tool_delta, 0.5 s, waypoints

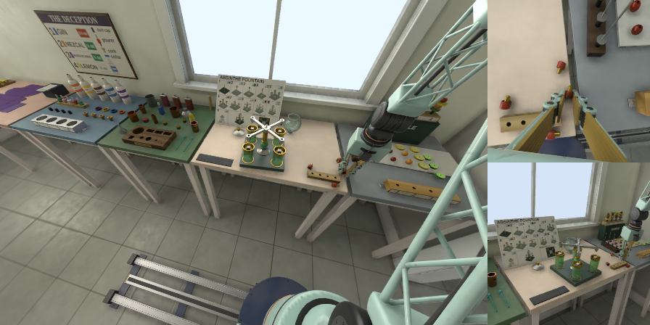R 503 631 502, 7 99 13, 88 0 -47, 21. Base. Camera 660, 0 75 66, 100 0 0

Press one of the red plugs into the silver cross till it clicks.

R500489469501496493480 B500500500
